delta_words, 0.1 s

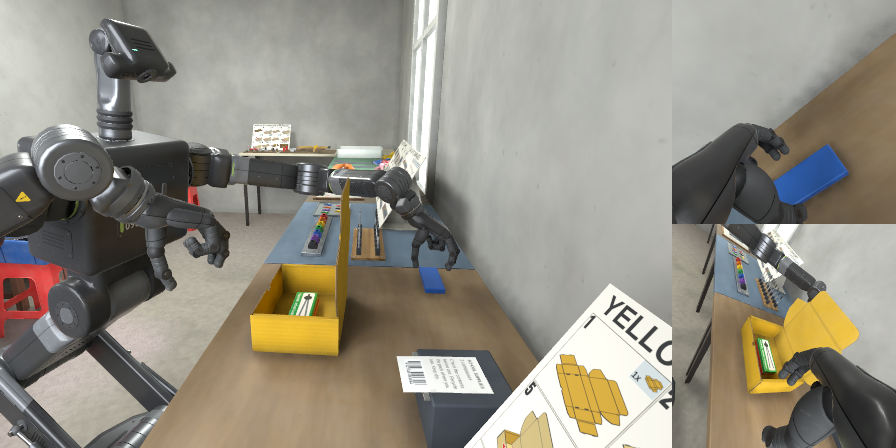R -213 229 547, 11 99 13, 63 -17 76, 60, tips 15 9 125, 24 85 125, 6 84 125, -10 40 66, -22 39 60. L 243 370 921, 0 100 0, -99 0 10, 64, tips 15 -7 125, 24 -86 126, 6 -86 125, -10 -40 66, -21 -39 60. Base. Camera 421, 0 28 96, 100 0 0

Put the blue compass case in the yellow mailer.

R right 0 open 1t500500500i500500500m500499500r500500500l501501500 L down 8 away 1 open 1t500500500i500500500m500500500r500500500l500500500 B500500500
